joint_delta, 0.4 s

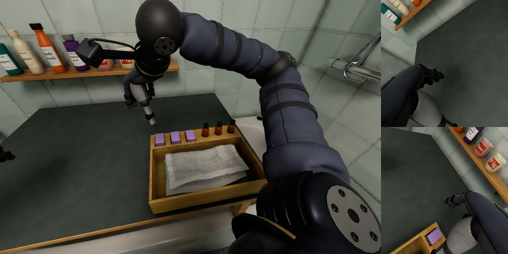R joints 112 51 -75 123 85 -94 70, 453 -155 242, -1 5 -100, 100 6 -1, 96, tips 15 -12 123, 24 105 124, 6 107 125, -10 40 66, -21 39 59. L joints 109 52 -85 118 80 -81 54, 501 163 192, 0 1 -100, -97 23 0, 96, tips 15 12 123, 21 -104 125, 4 -107 125, -12 -107 122, -27 -101 104. Torso joints 544. Base. Head -39 40. Camera 116 -53 465, 59 -48 -64, -63 -78 0

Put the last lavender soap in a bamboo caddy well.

done
